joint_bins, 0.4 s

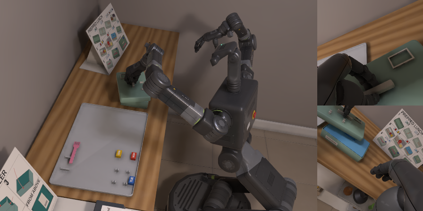R joints 142 76 -63 127 -64 103 -139, 311 -274 282, 0 -1 -100, 94 34 0, 96, tips 15 -12 123, 21 106 124, 4 106 125, -13 107 122, -28 104 102. L joints 132 12 -106 83 86 -91 109, 592 36 142, 0 -10 -100, -77 -64 6, 7, tips 15 -35 125, 24 -57 126, 7 -58 125, -10 -42 56, -22 -42 51. Torso joints 143. Base. Camera -129 1528 1321, 27 -73 -62, -89 -44 12

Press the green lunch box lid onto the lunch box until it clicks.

127 128 128 129 128 127 128 255 128 128 128 128 128 128 128 128 128 128 128 128 128 128 128 117 101 139 96 126 148 76 0 128 128 128 128 128 128 128 128 128 128 128 128 128 128 128 129 128 128 128
